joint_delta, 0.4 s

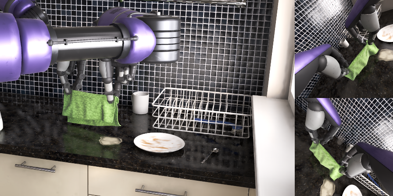R joints 92 1 -93 84 -114 58 -137, 719 258 163, 0 0 -100, 67 74 0, 0, tips 26 66 218, 42 90 220, 11 90 220, -18 75 98, -39 73 89. L joints -32 127 20 137 52 -54 102, 612 430 163, 0 0 -100, -98 -21 0, 0, tips 27 -68 218, 42 -93 220, 11 -92 220, -18 -75 98, -39 -73 89. Torso joints 507. Camera -12 -1170 614, 52 81 -27, 85 -53 4

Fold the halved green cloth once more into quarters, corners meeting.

R500500500499500500499500t502526491i497489496m499487493r500500500l501500500 L500500499500500501499500t502476492i497514496m499512494r499499500l501501500
